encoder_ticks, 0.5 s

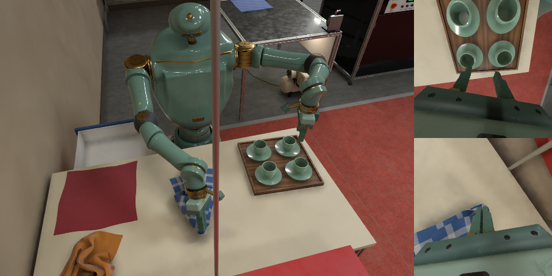R joints 91 5 -77 38 79 -77 -2, 761 -107 865, 47 0 -88, 77 -50 41, 2. L joints 105 59 -80 96 139 -127 -28, 522 343 983, 0 -1 -100, -93 36 0, 50. Torso joints 239. Base. Camera 1267 -184 1774, -71 14 -69, 22 97 -2
3087,2100,1173,2482,2951,1171,2021,2,3243,2717,1136,3142,3625,598,1732,50,239,0,0,2048

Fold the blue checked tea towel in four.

3087,2099,1173,2480,2952,1170,2021,51,3243,2717,1136,3142,3625,598,1732,50,239,0,0,2048
